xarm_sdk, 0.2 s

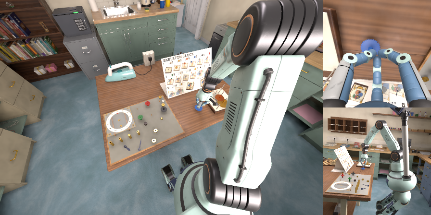R 337 -241 77, -1 -1 -100, 44 90 -1, 5, tips 0 -10 147, 9 5 146, -9 5 146. Base. Head -24 55. Camera 41 181 679, 52 -23 -82, -41 -91 0
arm.set_servo_cartesian([337.1, -240.5, 76.8, -179.4, -0.2, 153.9])
arm.set_gripper_position(29)
arm.move_thumb(0.0, -10.3, 146.7)
arm.move_index(9.1, 5.3, 146.2)
arm.move_middle(-8.9, 5.3, 146.2)
base.move(0.0, 0.0, 0.0)
head.move(-24.1, 55.0)

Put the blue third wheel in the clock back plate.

arm.set_servo_cartesian([338.4, -242.8, 77.1, -179.4, -0.2, 154.1])
arm.set_gripper_position(61)
arm.move_thumb(0.0, -16.3, 146.7)
arm.move_index(14.1, 8.4, 146.2)
arm.move_middle(-14.3, 8.2, 146.2)
base.move(0.1, 0.0, 0.0)
head.move(-23.9, 54.9)
